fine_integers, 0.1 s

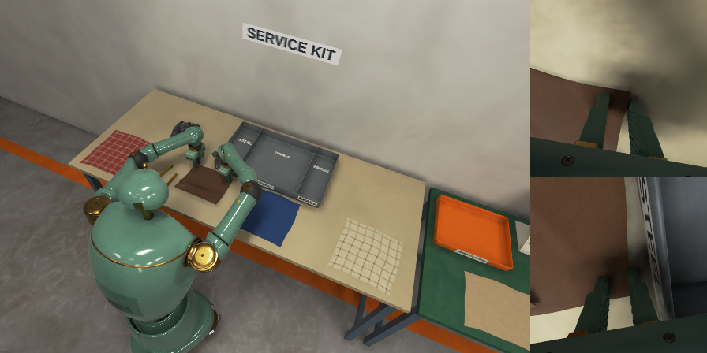R 625 -81 13, 0 -1 -100, 100 -2 0, 21. L 643 118 13, -6 1 -100, 100 -2 -6, 22. Base. Camera -242 -561 1287, 59 19 -78, 38 -92 7
62532,-8120,1347,22386,21958,-40,2121,64279,11846,1328,-22105,-21634,633,2201,0,0,0

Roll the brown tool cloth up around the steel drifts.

62463,-8086,1174,22389,21969,-77,1121,64125,11827,1053,-22099,-21627,649,1301,-3,8,-2
